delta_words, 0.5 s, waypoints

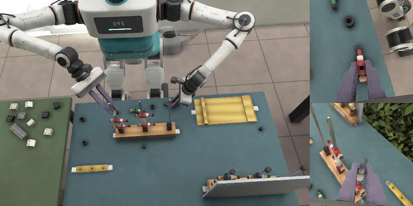R -208 853 434, 53 71 -47, -67 0 -74, 17. L 48 1116 591, -37 93 3, 7 0 100, 17. Base. Camera 1835, -4 88 47, 100 4 0

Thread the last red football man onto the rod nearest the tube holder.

R right 1 down 56 away 1 tipaway 0 open 13 L up 24 near 3 ccw 13 close 17 B499500500
